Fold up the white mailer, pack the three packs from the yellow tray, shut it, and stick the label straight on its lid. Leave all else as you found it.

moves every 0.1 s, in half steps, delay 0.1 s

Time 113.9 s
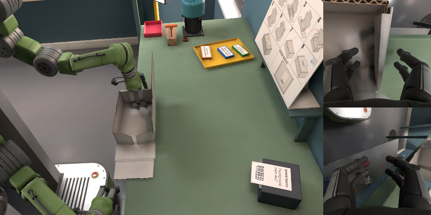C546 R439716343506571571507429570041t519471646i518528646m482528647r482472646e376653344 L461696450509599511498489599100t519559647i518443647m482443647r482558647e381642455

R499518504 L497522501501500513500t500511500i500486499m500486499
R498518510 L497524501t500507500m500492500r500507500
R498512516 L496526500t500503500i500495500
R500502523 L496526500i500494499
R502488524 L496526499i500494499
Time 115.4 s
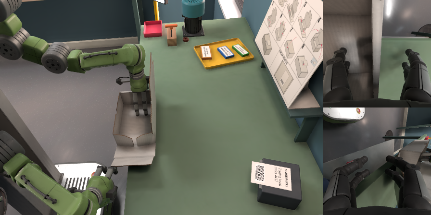C546 R439699355506567574505426567041t519471646i518528646m482527647r482472646e371647350 L462699450501600508499492600126t519574647i518422646m482423645r482574647e385641455

R513458545524490498500 L493518502i500506502
R526464544522490500500m500503500 Li500507502m500508504
R542474535515490499500 Lm500509504
R555482525508494497500 Li500508503
R563488515502498488500 Lm500510503
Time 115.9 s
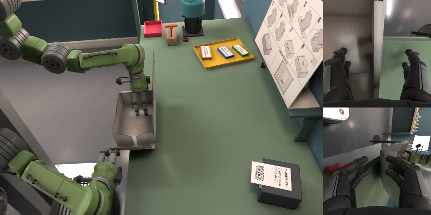C546 R445689366499554584499416554041t519471646i518528646m482528646r482472646e380644348 L461699450501600508499492600126t519574647i518423645m482424646r482574647e385642455

R564494511501500479500 Li500508503
R565496510501500470500 Li500508503
R560496512499502468500m500502501 Li500509503m500510504
R547494518498502471500
R529492526497502480500 Li500509504m500510504
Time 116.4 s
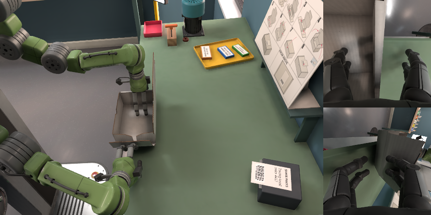C546 R462688369510551585481417552041t519471646i518528646m482529647r482472646e386647347 L462699449501600508499493600126t519574647i518424645m482425646r482574647e385642455

R513488535498502489500 Li500509504
R500488539 Li500510504m500511504
R497488542499502497500
R497486542m500501500
R497486542496500499500m500501500 Li500511504
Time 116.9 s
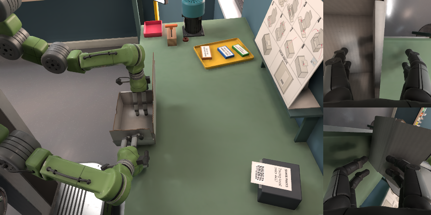C546 R464685378515552584475420554041t519471646i518528646m482529647r482472646e382648351 L462699449501600507499493600126t519574647i518424646m482425646r482574647e385641455

R497486542m500501500
R497486542499500497500m500501500 Lm500512504
R497488542497502497500
R498486540493504495500i500501501m500499500 Li500512504
R497488542487506495500m500499500
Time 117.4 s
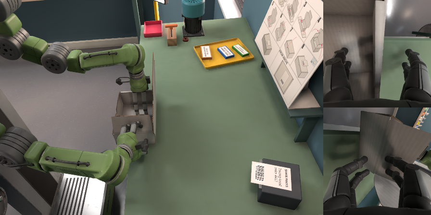C546 R464681388516554583474422556035t519471646i518522644m482529647r482472646e378649355 L462699449501600507499493600126t519574647i518425646m482426647r482574647e385641455

R498496540476508495500i500509503
R499502536467510496500i500511504
R500508528460514498500i500511503 Lm500509503
R500510522458516499500i500508502 Lm500508503
R500514517456516498500t500501500i500505501 Li500509504
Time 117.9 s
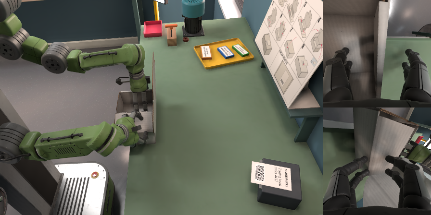C546 R464681395525573564477440577043t519471646i518530647m482528647r482472646e372649360 L462699449501600507499493600126t519574647i518427647m482427647r482574647e385641455

R503518516456516498500t500500501i500502501
R503522516456518498500t500503500i500492499m500494499r500504500
R501524515456518496500t500506499i500487497m500491498r500507499 Li500509503m500507502
R501528513457518494500
R501532513460516493500t500504499i500493498m500496499r500505500 Li500508503
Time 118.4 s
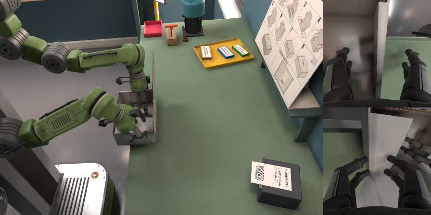C546 R465684397536590526489476596038t519473646i518527647m482522645r482475645e370649365 L462699449501600507499493600126t519574647i518427647m482428647r482574647e385641455

R499536515464516488500t500502500i500499500m500501500r500501501 Li500508502m500506502
R497546514470514482500t499500500m500503501r500499502
R492554510481510478500i500501501m500504501r500499502 Li500507502m500505502
R489552507490504475500t500501500i500502501m500504501
R488534504497500480500t501501500r500503500 Lm500505502
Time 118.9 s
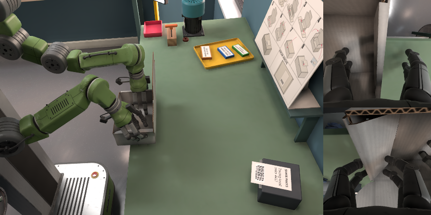C546 R464692398552585498500502600039t518471647i518526646m482523646r482471646e363653365 L462699450501600507499493600126t519574647i518426646m482427647r482574647e385641455

R490522503501500487500
R495514502t500504499i500498499m500499500r500507499
R497510501t500505499i500496499m500497499r500509498 Lm500505502
Rt500506499i500495499m500496499r500510498
hold
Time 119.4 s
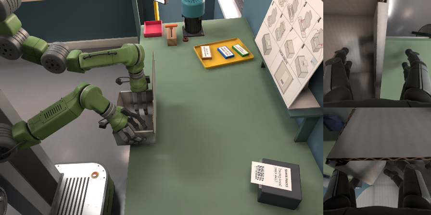C546 R463694398559581497501503600040t518470647i518527646m482523646r482470647e359655363 L461699450501600508499492600126t519574647i518426646m482427647r482574647e385641455

Ri500496499m500499500r500508498
Rt500503499i500498499m500501500r500506498 Lm500504502
R497508501t500507498i500492498m500496499r500512497
R496508499t500517495i500480493m500483494r500525492
R496506494502498501500i500479493m500483493r500526491 Lm500504501
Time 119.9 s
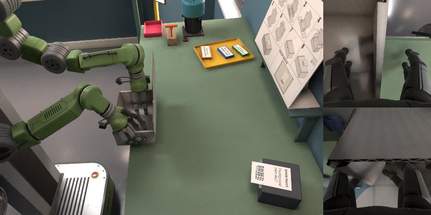C546 R463695397559581497501503600032t518473646i518522645m482516644r482474646e359655363 L461699450501600508499492600126t519574647i518426646m482427647r482574647e385642455

R497506490t501518495i500481494m500485494r500527490 Li500508504
R498504489504498501500t501515495i500484495m500490496r500526490 Li500507503
R497504486502498501500t500514495i500482494m500487495 Lm500502501
R497504484502498501500t500513495i500480492m500485493r500525489
R497504486i500477491m500482492
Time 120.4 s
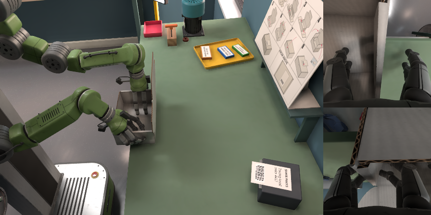C546 R463695395559581501499499600020t518483644i518518644m482511642r482482644e357655362 L461699450501600507499493600126t519574647i518425647m482426647r482574647e385641455

Rt500513495i500475489m500480490r500525488 Lm500503501
R500502489t500513495i500474488m500479489r500526487
Rt500514494i500473487m500477488r500527486
Rt500514494i500471487m500476487r500528486
Rt500515493i500471486m500475486r500529485 Li500510504m500505502
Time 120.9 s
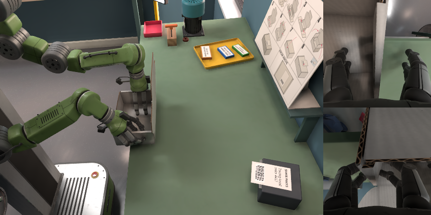C546 R463695394559581502499499600014t518484644i518515644m482509641r482484644e356655361 L461699450501600507499493600126t519574647i518424646m482425646r482574647e385641455

R498500493t500515493i500474487r500529484 Li500511504
R499498497i500485492m500479488r500527484 L494520500511498500500
Rt500513494i500484492m500477487r500528483 L493520502m500505502
Rt500514494m500476486r500529483
Rt500514493i500482491m500475485r500530482 Li500511503
Rt500515492i500481489m500474483r500531480
Ri500480489m500473483r500532480
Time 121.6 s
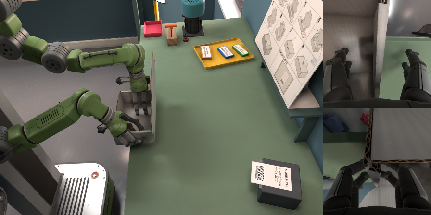C546 R463695393559581501499500600004t518488643i518507642m482507640r482487643e357655361 L461699450501600507499493600126t519574647i518425646m482426646r482574647e385641455

Rt500516492m500473482 Li500511504
Rr500532479
Rt500515492
Rt500513493i500483491m500477486r500529482 Li500512504m500505502
Rt500510495i499486494m500480489r500526485
R498500499t500506497i499492497m500485492r499521488
R498506499t500501499i499499500m500491496r499515492 Li500512505
R500514500t500499500i499501501m500489495r499513494
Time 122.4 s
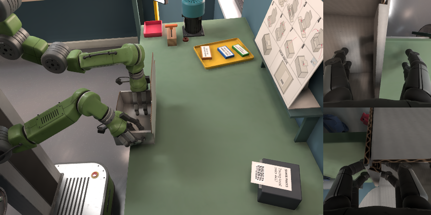C546 R463695393559581501499500600005t518487643i518508642m482507641r482487643e356655361 L461699450501600507499493600126t519574647i518425646m482426646r482574647e385641455

R500522500t500502500i499498500m500487494r499515493
R498532499t500504499i499495498m500485492r499517491 L495520502i500513504m500505502
R498540499t500506498i499492497m500484492r499519491
R498548499t500509495i500488493m500490496r500517493
R497552497t500508496i500489494m500490497r500516494
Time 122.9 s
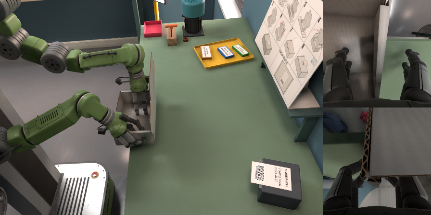C546 R463696394561579501499500600005t518487643i518508642m482507639r482487642e356655361 L461699450501600508498492600126t519574647i518426647m482427647r482574647e385641455

R497546497m500490497 Li500512504
R496534499i500490496
R496526499r500515495 Lm500504501
R496514499 Lm500503501
R496504499
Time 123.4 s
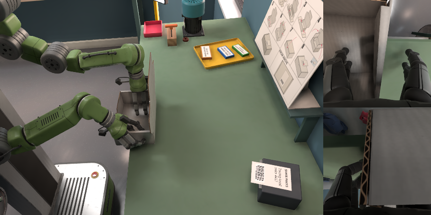C546 R463698393560580501499500600004t518487642i518508641m482508640r482487642e356656361 L461699450501600508498492600126t519574647i518426647m482427647r482574647e385641455

R498498499
R498494499 Li500512504
Ri500488494m500488495
Rt500506497r500515493e502504501
R499496502
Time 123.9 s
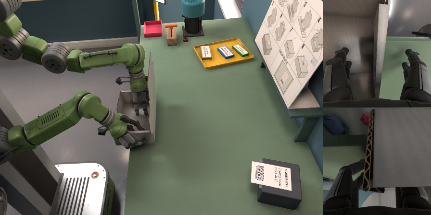C546 R463697393559581501499500600005t518488643i518509642m482508642r482488643e356656361 L461699450501600507499493600126t519574647i518426646m482426647r482574647e385642455

hold
L495518502
L493510502511500493500m500503502
L491500501511500487500
L489484500510502478500m500502501
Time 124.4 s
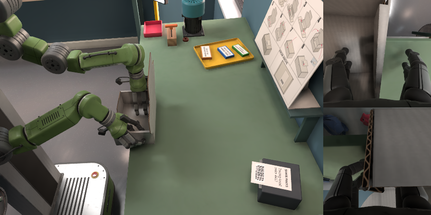C546 R463697393559581501499500600005t518488643i518509642m482508642r482488643e356656361 L461699450503600508499492600126t519574647i518426647m482427647r482574647e382643455

R502498501t500505498i500489494r500514494 L493468502508502473500m500501500
R514498503t500501500i500496497m500495498r500507497 L505460504506502472500m500498499
R531500508r500508497 L523458507504502474500i500495498
R549502512500502500500i500496498 L545464511502502477500i500490497
R562502517m500493497 L558468516501500481500i500490497
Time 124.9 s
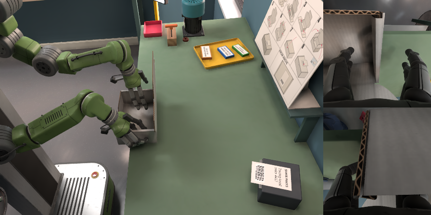C546 R468697394559581501499500600006t518487643i518509642m482509642r482488643e363656364 L464690451525596512498489599123t519574647i518434649m482427647r482574647e375645456

R568502517500502500500m500494497r500507497 L564468518499498485500i500494498m500499499
R566500517m500493497r500508497 L564468518500498489500
R565498516t500505498i500493497m500491496r500511496 L563468515
R565498516i500492497m500490496r500512495 L563470515
R566498517t500502499i500497499m500494498r500507497 L565470516501500498500
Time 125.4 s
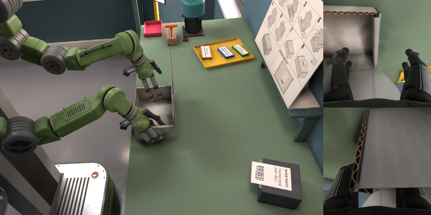C546 R486697399559581500500500600005t518487643i518508642m482509642r482488643e379653371 L482682455534593512496489599126t519574647i518426647m482426646r482574647e388641456

R568500517500498500500r500507497 L566472517
R568500517i500496498m500493497r500508497 L566476519501498498500
R568498517t500505498i500493497m500490496r500511496 L566478519
R568498517t500503498i500496498m500493497r500508496 L566480517
R569498515t500505498i500494497m500491496r500511495 L566482517
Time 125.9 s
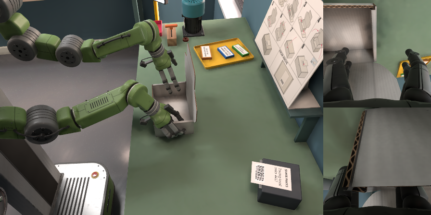C546 R505697404559581500499501600006t518486644i518508642m482509642r482488643e397646377 L500676460534593512495488599126t519574647i518426647m482426646r482574647e405632457

R567498515502498501500t500507497i500491496m500488495r500513494 L566486517
R561498515t500508497i500490495m500487494r500515493 L561488515501498498500
R547498511 L545492511
R529498509t500507497i500491495r500514493 L528494506
R509498504t500501499i500498499m500494498r500507497 L510496502
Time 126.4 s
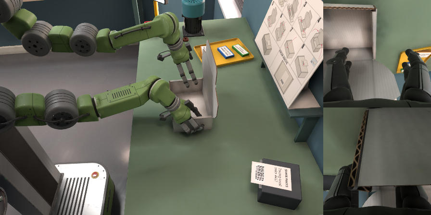C546 R521697408558581501499500600005t518487643i518508642m482508641r482488643e412636381 L516673464534593513494488599126t519574647i518426647m482426646r482574647e418623458

L500496500
R496498499t500502499
hold
hold
hold
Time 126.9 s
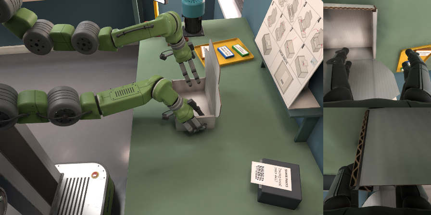C546 R522697408558581501499500600006t518486643i518509642m482509642r482488643e413636382 L517673464534593513494488599126t519574647i518426647m482426646r482574647e418623458

R499498497
L497500497
R499498497
hold
hold
Rr500507498 L490498509497500503500t500498500i500501500m500502500r500499500
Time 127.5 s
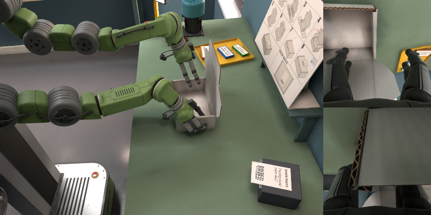C546 R522697408558581501499500600006t518486643i518509642m482509642r482488643e413636381 L517673464534593513494488599126t519574647i518426647m482426646r482574647e418623458

Rt500501500i500499500m500497499r500503499 L481500521494502504500t500493500i500507500m500507500r500493500
Rt500499500i500501500m500501500r500500499 L471502536489504507500t500488500i500512500m500512500r500488500
Rr500499500 L462504550486506510500t500489500i500511500m500512500r500489500
Rt500498500i500502500m500502500r500498500 L453504555488508510500t500492500i500510500m500512500r500489500
Rt500498500i500502500m500502500r500498500 L447504555491514512500t500495500i500510500m500512500r500489500
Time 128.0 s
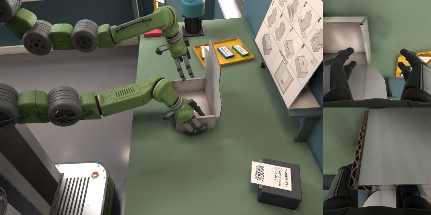C546 R522697408558581501499500600009t518484644i518510642m482511642r482486643e413636381 L509674474528596503499497600104t519560647i518440647m482441647r482560647e415625465

R496496499t500496500i500504500m500504500r500496500 L440500552498520510500t500496500i500510500m500512500r500489500
R496492499t500488502i500515503m500515503r500488502 L436498551503526510500t500495500i500510500m500512500r500489500
R494476498t500482503i500522504m500522504r500481503 L431498551505528508500t500493500i500510500m500510500r500489500
R494456498499500504500t500484502i500521503m500521503r500482502 L431498551505528508500t500492500i500510500m500505500r500496500
R492438499500500506500t500490501i500514502r500488502 L430498550505528508500t500491500i500504500m500503500r500496500
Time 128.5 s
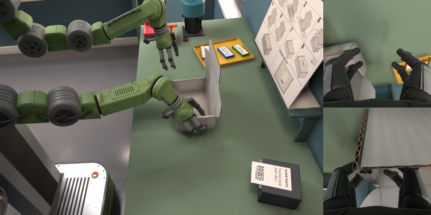C546 R521693408558582501499500600048t518467646i518530646m482531646r482469646e412635381 L492675488521598499522497598079t519550647i518456647m482457647r482544647e405629471

R490426498500500506500m500507501r500494501 L431498551505528508500t500491500i500503500r500497500
R481430488501500509500i500504500 L431498551505530510500t500499500i500506499m500508499r500493499
R469438473500500511500 L432498549505530510500t500489499i500523496m500523496r500477496
R450460451499500515500r500499500 L432498549505528508500t500499500i500501500m500501500r500499500
R432478431500500517500 L432498549505528508500t500499500i500494501m500492501r500506501
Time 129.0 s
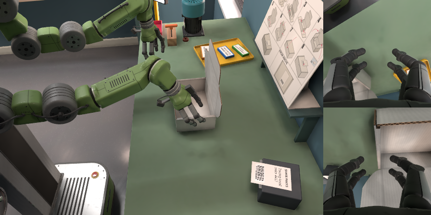C546 R515677403551586501498500600059t518463647i518538646m482538647r482463647e410632379 L474675502513599498547495588052t519538647i518470645m482471645r482530645e396631476

R419490420499500519500 L435496546505526508500
R415496414499500519500e455526460 L441498542505524508500e491500507
R416498412499500519500 L459498529504516506500e486508508
R416498412499500519500 L477498517503510503500e494510504
R415498414499500519500 L490500505
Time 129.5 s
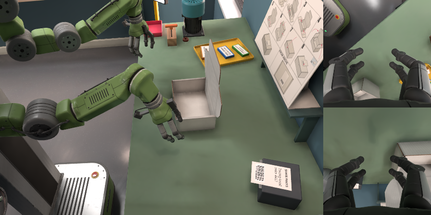C546 R493675382537593501498500600060t518462647i518538646m482538647r482462647e397638368 L462674511508600500562495578065t519541647i518460647m482459646r482540647e390633478

R415498414499502521500
R415498414499502521500
R415496414501500520500
R413498414501500520500
R415498414499500521500
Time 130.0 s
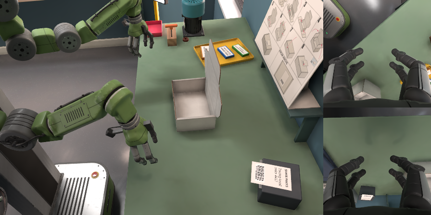C546 R471674360521598501498499600060t518462647i518538646m482538647r482462647e384638360 L462675512507600500563495578065t519541647i518460647m482459646r482540647e391633478

R417498415499500521500
R420498418499500519500
R436500437499500515500
R454500457498502510500
R474500477
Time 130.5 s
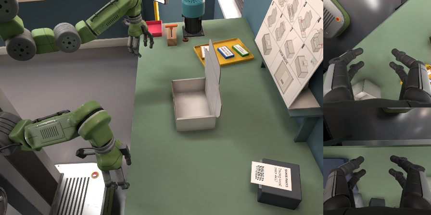C546 R453674342509600500498500600060t518462647i518538646m482538647r482462647e376635356 L461675511507600500563495578065t519541647i518460647m482459646r482540647e391633478

R490500492500500504500
hold
hold
R498500499
B501504496
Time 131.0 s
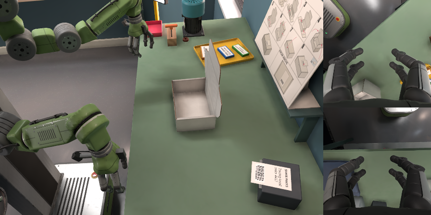C546 R452674341507600500498500600060t518462647i518538646m482538647r482462647e376635356 L462675511507600500563495578065t519541647i518460647m482459646r482540647e391633478

B503512490
B506522483
R500498506498500499500 B509531477
B512539470
B514545464
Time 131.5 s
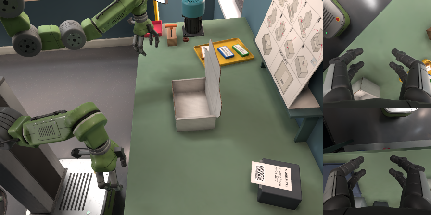C546 R451674345507600500505500600060t518462647i518538646m482538647r482462647e376635366 L472674514507600500568495573065t519541647i518460647m482459646r482540647e399633487

B516551459
B517556456
B519559453
B520562450
B521563449
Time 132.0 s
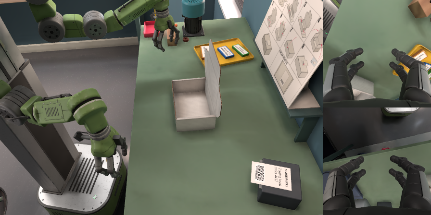C546 R448674356507600498522500598060t518462647i518538646m482538647r482462647e378635389 L497674520507600499579495561065t519541647i518460647m482459646r482540647e421633504

B520563450
B520562451
B519559453
B517555456
B515550460
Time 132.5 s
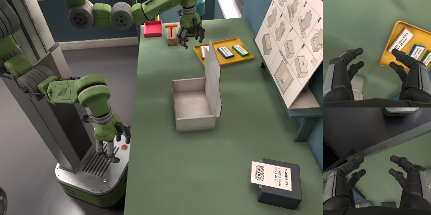C546 R449674369506600497538500592060t518462647i518538646m482538647r482462647e385635413 L526675522507600497589496546065t519541647i518460647m482459646r482540647e448633519

B513544465
B511537471
B509529477
B506520484
B503511491
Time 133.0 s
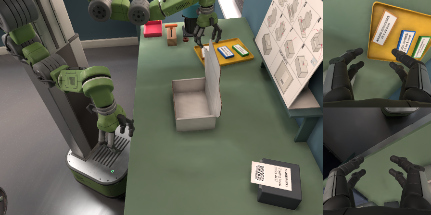C546 R450674376506600496548501588060t518462647i518538646m482538647r482462647e391635426 L542675520506600496593496537065t519541647i518460647m482459646r482540647e464633525

hold
hold
hold
hold
hold
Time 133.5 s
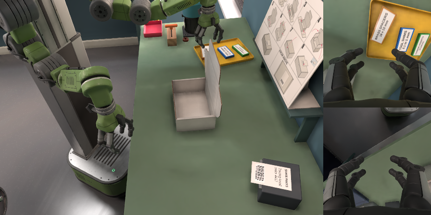C546 R449674376506600497548500588060t518462647i518538646m482538647r482462647e391635427 L542674519507600497593495536065t519541647i518460647m482459646r482540647e464633525

L515506510m500501500
L530508518501502503500
L551514528502504505500
L568520536502504505500
L577522540503504503500
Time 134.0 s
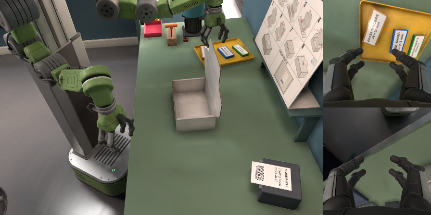C546 R450674376506600496548500588060t518462647i518538646m482538647r482462647e391635427 L553678525503600497594498534065t519541647i518460647m482460647r482540647e475630527

L576522542505504504500
L560516533
L540510524502502501500
L517504511
hold
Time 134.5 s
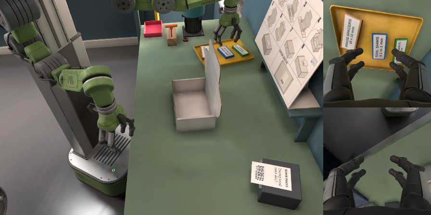C546 R450674376506600496548500588060t518462647i518538646m482538647r482462647e391635427 L567682532499600499595501532065t519541647i518460647m482460647r482540647e490623530

hold
hold
hold
hold
L498512499
L498526499
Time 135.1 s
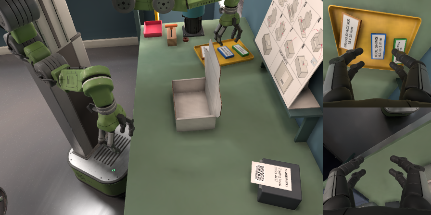C546 R450674376506600496548500588060t518462647i518538646m482538647r482462647e391635427 L567682532500600500595500532065t519541647i518460647m482460647r482540647e490624530

L496544499
L496554499
L496552499
L498542499501500498500
L496532499
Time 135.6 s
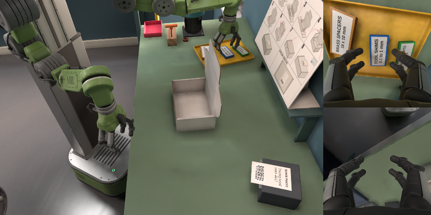C546 R450674376506600496548500588060t518462647i518538646m482538647r482462647e391635427 L567695532499600499595501532065t519541647i518460647m482460647r482540647e490628530

L494522498
L494512498
L494506500
L494502500
hold
